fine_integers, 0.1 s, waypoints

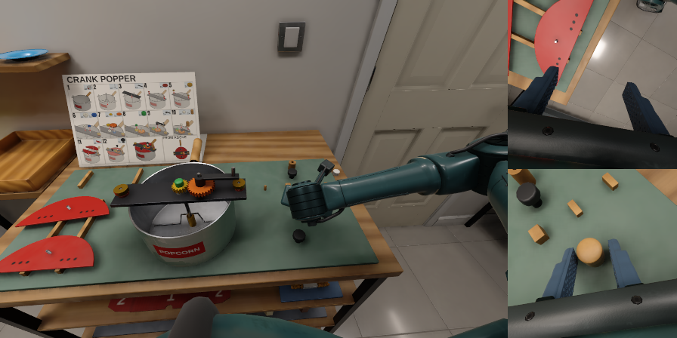R 448 -250 872, 56 -40 -73, -59 -81 -1, 38. L 364 360 1032, 0 -1 -100, -100 -8 0, 78. Base. Head -13 41. Camera 112 -19 1313, 74 -17 -65, -23 -97 0
44794,-24993,87163,25972,-8484,10285,3814,36420,36020,103209,23091,-21252,112,7775,0,0,0,-2291,7079

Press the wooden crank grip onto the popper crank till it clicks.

44989,-25039,87363,27320,-8935,7783,3814,36502,35993,103153,23099,-21170,169,7775,-12,-56,-4,-2266,7080
